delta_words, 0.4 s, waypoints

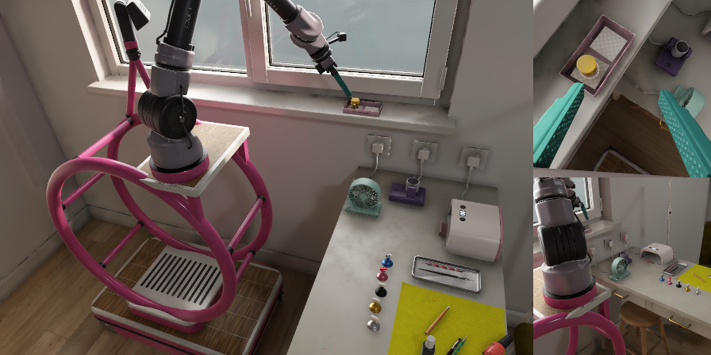R 221 583 1278, 53 85 5, 10 -1 -99, 80. Camera 1694, -5 59 80, 100 8 0

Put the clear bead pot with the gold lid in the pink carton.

R left 15 up 13 near 25 tipaway 0
